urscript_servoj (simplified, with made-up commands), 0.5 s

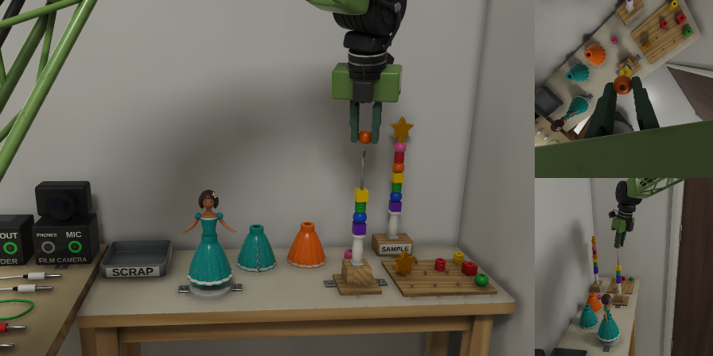R joints 1 28 80 8 59 -30, 931 14 280, 22 11 -97, 44 -90 0, 25. Torso joints 411. Base. Camera 173 -495 465, 68 68 -27, 71 -70 1
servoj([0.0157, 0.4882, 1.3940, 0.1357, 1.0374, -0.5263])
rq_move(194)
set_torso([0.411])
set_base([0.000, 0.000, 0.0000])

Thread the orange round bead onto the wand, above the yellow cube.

servoj([0.0141, 0.4976, 1.4187, 0.1374, 1.0063, -0.5317])
rq_move(206)
